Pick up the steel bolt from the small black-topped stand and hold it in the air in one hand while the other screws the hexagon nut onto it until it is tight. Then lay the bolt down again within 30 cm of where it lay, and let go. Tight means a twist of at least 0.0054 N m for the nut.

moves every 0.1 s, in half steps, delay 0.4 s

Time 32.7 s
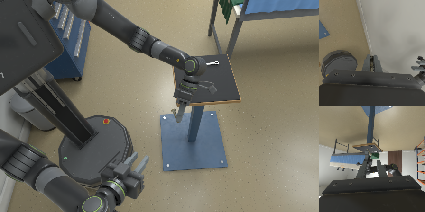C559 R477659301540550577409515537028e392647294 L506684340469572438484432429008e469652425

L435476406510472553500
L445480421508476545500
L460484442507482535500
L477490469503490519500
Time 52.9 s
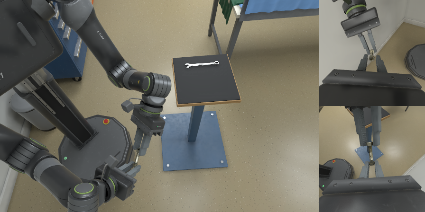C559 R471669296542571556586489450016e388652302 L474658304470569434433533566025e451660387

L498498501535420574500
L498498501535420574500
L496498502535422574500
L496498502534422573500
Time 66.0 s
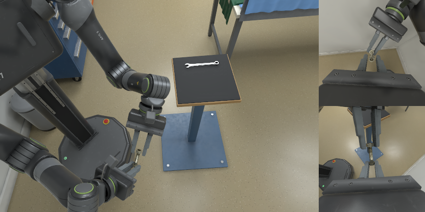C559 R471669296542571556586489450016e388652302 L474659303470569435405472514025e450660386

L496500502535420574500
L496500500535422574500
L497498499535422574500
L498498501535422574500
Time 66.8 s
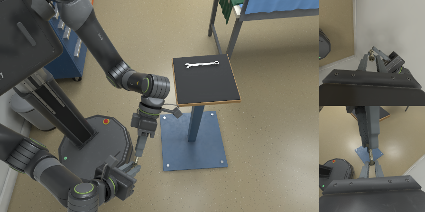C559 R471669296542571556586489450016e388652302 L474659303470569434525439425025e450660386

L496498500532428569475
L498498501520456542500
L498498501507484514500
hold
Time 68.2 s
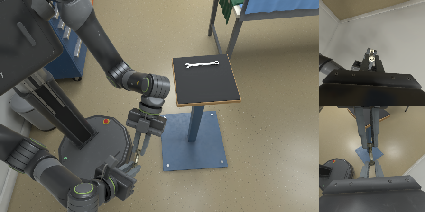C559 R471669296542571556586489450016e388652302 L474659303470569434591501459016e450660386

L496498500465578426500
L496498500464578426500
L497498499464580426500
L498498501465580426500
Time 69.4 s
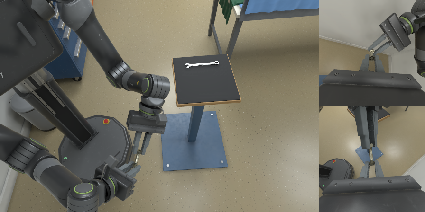C559 R471669296542572556586489450016e388652302 L474659303470570435407463503016e450660386

L496498500465580428500
L496498500466578427500
L496498500465578426500
L496498500465580426500
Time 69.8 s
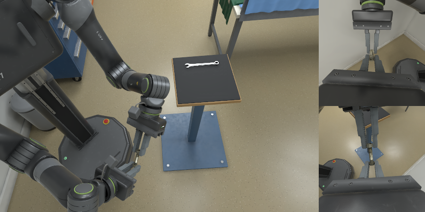C559 R471669296542571556586489450016e388652301 L474659303471570434423524560016e450660386

L496498500466580427500
L497498499468574431510
L497498499480546458509
L496498502493516486500
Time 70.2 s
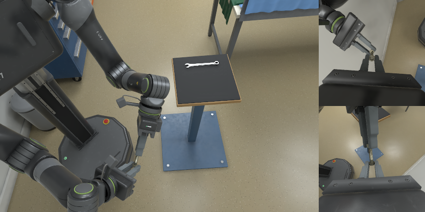C559 R471669296542571556586489450016e388652301 L474659303471569434494568574016e450661386

hold
hold
hold
hold
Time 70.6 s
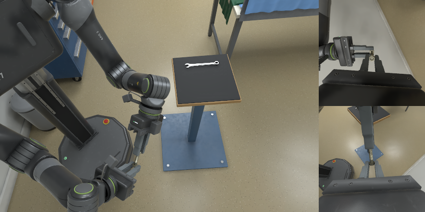C559 R471669296542571556586489450016e388652301 L474659303470569434551570551016e450660386

hold
hold
hold
hold
hold
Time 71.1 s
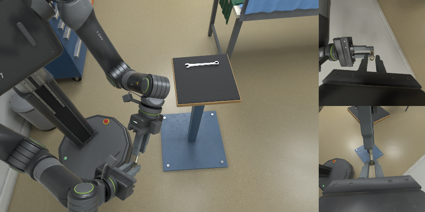C559 R471669296542571556586489450016e388652302 L474659303470569434551570550025e450660386

hold
L497498499515466533500
L497498499529434564500
L498498501534424573500
L498498501535422574500
L496498502535420574500
L496500502535420574500
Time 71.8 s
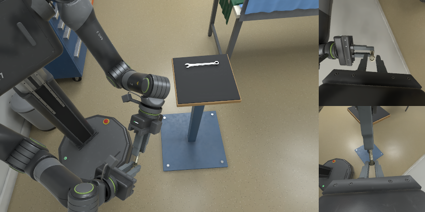C559 R471669296542571556586489450016e388652302 L474659303470569434538572558025e450660386

L498500501535422574500
L497498499535422574500
L497498499535422574500
L498498501535422574500
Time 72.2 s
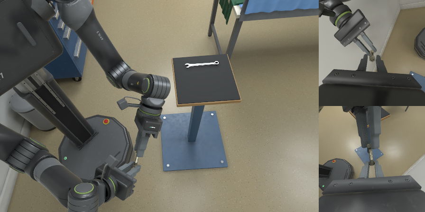C559 R471669296542571556586489450016e388652302 L474659303470569434458552574025e450660386

L498498501535422574500
L496498502534422573500
L496498502534422573500
L498498501535422574500
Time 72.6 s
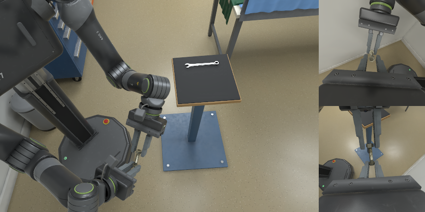C559 R471669296542571556586489450016e388652302 L474659303470569434407495537025e450660386

L498498501535422574500
L498498501536422574500
L497500499536420574500
L497498499534420573500
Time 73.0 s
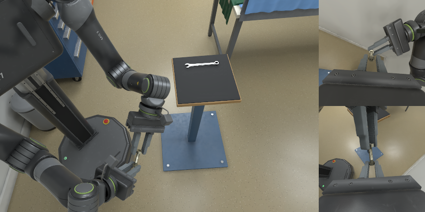C559 R471669296542571556586489450016e388652302 L474659303470569434423442474025e450660386

L496498502535422574500
L496498502535422574500
L498498501535422574500
L498498501534422573500
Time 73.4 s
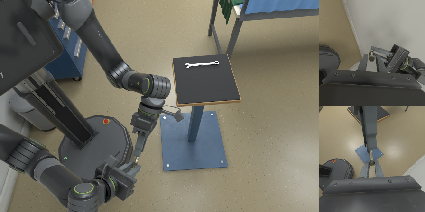C559 R471669296542571556586489450016e388652302 L474659303470569435494430429025e450660386

L498498501534422573500
L496500500532426569475
L496500500521454543500
hold
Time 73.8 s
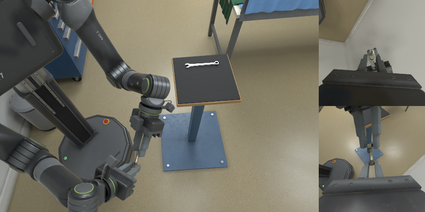C559 R471669296542571556586489450016e388652302 L474659303470569435569469435025e450660386

hold
hold
hold
hold
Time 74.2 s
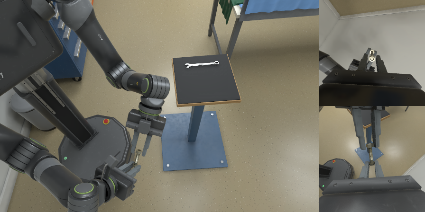C559 R471669296542571556586489450016e388652302 L474659303470569434595518476022e450660386

hold
L498498501484534470500
L498498501469568437500
L498498501465578426500
L496496502465578426500
L496496500466578427500
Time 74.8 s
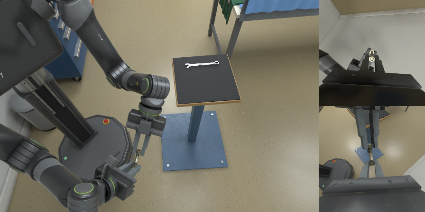C559 R471669296542571556586489450016e388652302 L474659303470570435595519477016e450660386

L496498500466578427500
L497498499464578426500
L498498501464580426500
L496498502465578426500
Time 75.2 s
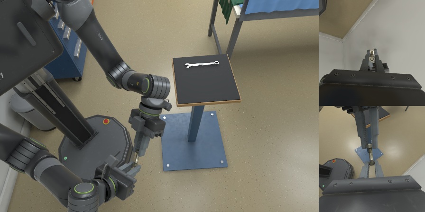C559 R471669296542572556586489450016e388652302 L474659303470569435564463432016e450660386

L496498502465578426500
L496498500465580426500
L497498499466580427500
L498498501465578428500
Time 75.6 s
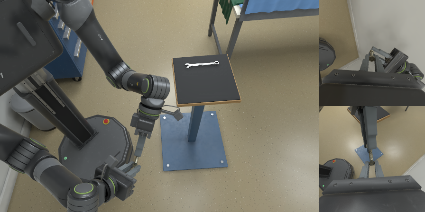C559 R471669296542572556586489450016e388652302 L474659303470569435487429431016e450660386

L498498501464578426500
L496496502465580426500
L496496500465580426500
L496498500464580426500
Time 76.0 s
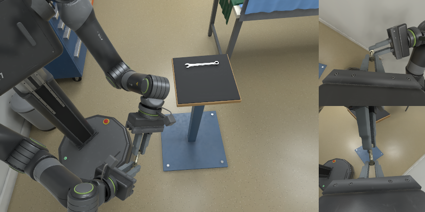C559 R471669296542571556586489450016e388652302 L474659303470570435419445478016e450660385

L496498500466580427500
L498498501466578427500
L498498501466578427500
L496498502465580426500
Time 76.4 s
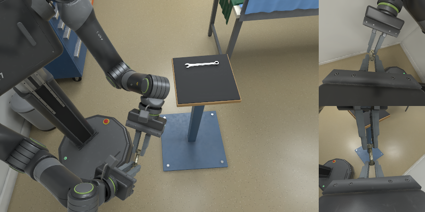C559 R471669296542571556586489450016e388652302 L474659303471570435409501542016e450660386

L496496502465580426500
L496498500466580427500
L496498500468574431510
L496498502480546458509
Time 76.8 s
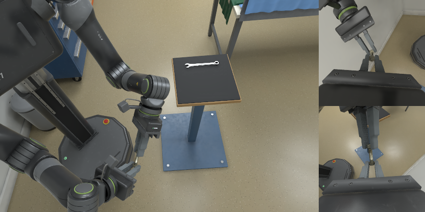C559 R471669296542571556586489450016e388652302 L474659303470569434464555575016e450660386

L496498502493516488500
hold
L498498501500500500500
L498498501
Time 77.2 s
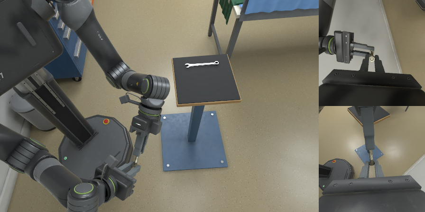C559 R471669296542571556586489450016e388652301 L474659303471569434543571556016e449661386

hold
hold
L498498501515466533500
L498498501529434564500
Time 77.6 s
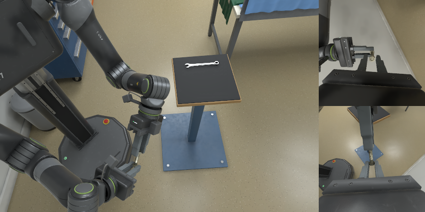C559 R471669296542571556586489450016e388652302 L474659303470569434551570551025e450660386

L498498501534424573500
L497500499534422573500
L496500500535420574500
L496498502535420574500
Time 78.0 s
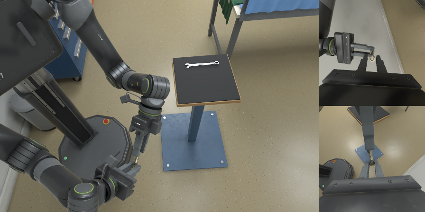C559 R471669296542571556586489450016e388652302 L474659303470569434528572563025e450660386

L498498501535422574500
L498498501535422574500
L498498501535422574500
L498498501534422573500
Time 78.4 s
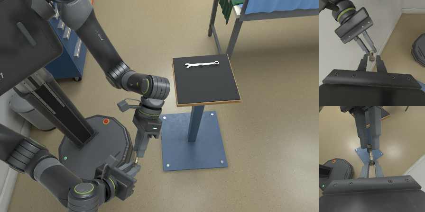C559 R471669296542571556586489450016e388652302 L474659303470569434448546572025e450660386

L496498502534422573500
L496498502535420574500
L497498499535420574500
L497498499534422573500
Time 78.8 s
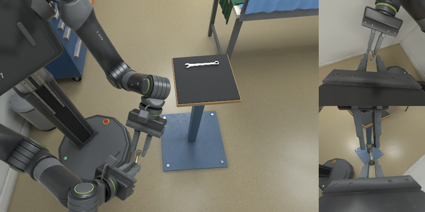C559 R471669296542571556586489450016e388652302 L474659303469569435406487530025e450660386

L498498501535422574500
L498500501535422574500
L498500501534422573500
L496498502535422574500
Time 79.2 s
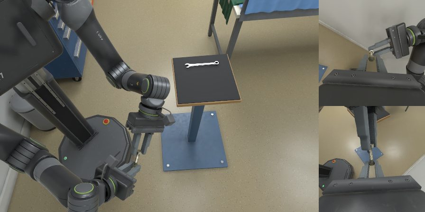C559 R471669296542571556586489450016e388652302 L474659303470569434430437466025e450660386

L496498500535422574500
L497498499535422574500
L498498501535422574500
L498498501535422574500
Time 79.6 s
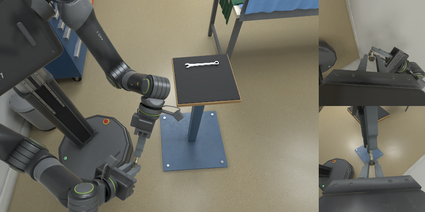C559 R471669296542571556586489450016e388652302 L474659303470569434504432427025e450660386

L498498501535422572500
L496498502534428568475
L496498500520454542500
L498500501506484515500
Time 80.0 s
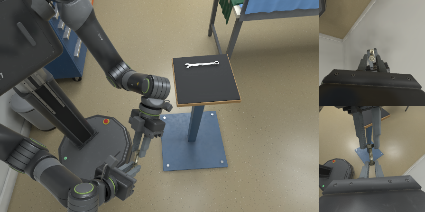C559 R471669296542571556586489450016e388652302 L474659303470569434576476439025e450660386

hold
L498498501
hold
hold
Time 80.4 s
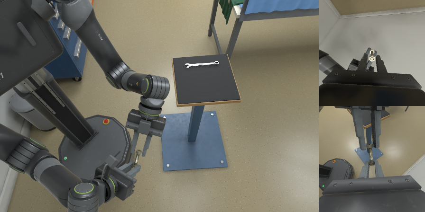C559 R471669296542571556586489450016e388652302 L474659303470569434595519477025e450660386

hold
L496498500485534467500
L496498502471568436500
L498498501466578427500
L497498499465578426500
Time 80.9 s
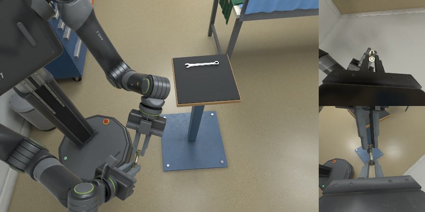C559 R471669296542571556586489450016e388652302 L474659303470569434595520477016e450660386

L497498499465578426500
L496498500465578426500
L496498502464578426500
L496498502464578426500
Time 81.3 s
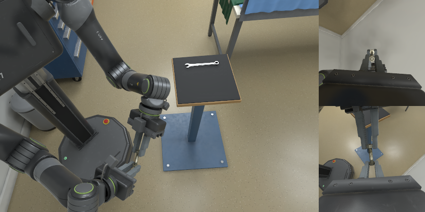C559 R471669296542572556586489450016e388652302 L474659303470569435571471436016e450660386

L498498501465578426500
L497498499465580426500
L497498499465580426500
L497498499464578426500
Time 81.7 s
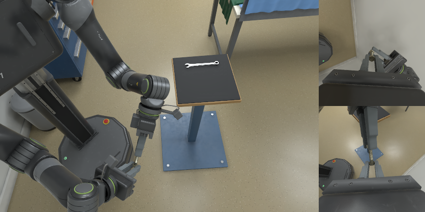C559 R471669296542572556586489450016e388652302 L474659303470569434497431428016e450660386

L496498500465578428500
L496498502465580426500
L496498502465580426500
L497498499466580427500
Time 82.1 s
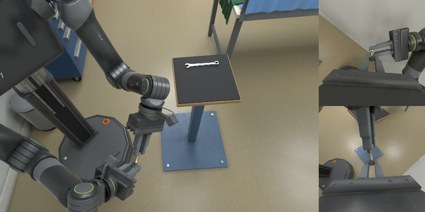C559 R471669296542572556586489450016e388652302 L474660303470570435425441471016e450660385

L497498499466580427500
L496498500464580426500
L496498502464578426500
L496498502466578427500
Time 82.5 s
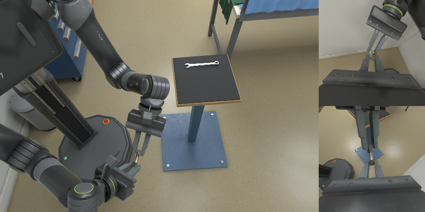C559 R471669296542572556586489450016e388652302 L474660303471570435406493535016e449660386

L496498500466580427500
L497498499465580426500
L497498499465580426500
L496498502468574431510
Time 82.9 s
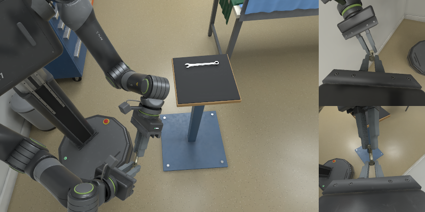C559 R471669296542572556586489450016e388652302 L474660303471569434454550573016e449661386

L496498502480546458509
L496498500493516486500
hold
hold
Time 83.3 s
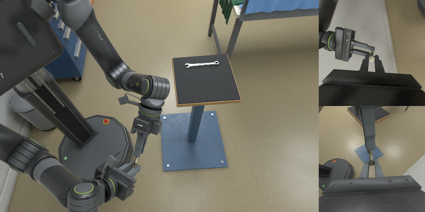C559 R471669296542571556586489450016e388652302 L474660303470569434535572560016e450660385

hold
hold
hold
L498498501515466533500
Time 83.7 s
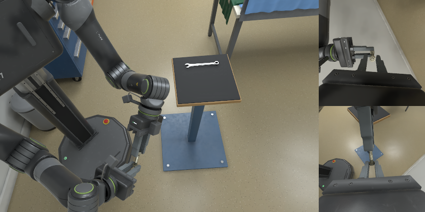C559 R471669296542571556586489450016e388652302 L473659302470569434551570550025e449661385

L498498501529432564500
L498498501534422573500
L496498502535422574500
L496498502535422574500
L498498501535422574500
L498498501535422574500
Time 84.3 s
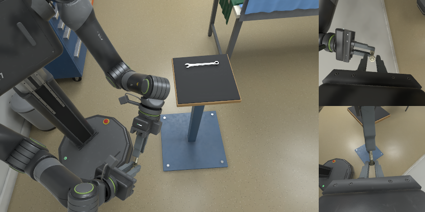C559 R471669296542571556586489450016e388652302 L474659302470569434518572567025e450660386

L498500501535422574500
L497500499534422573500
L497498499534420573500
L496498502535420574500
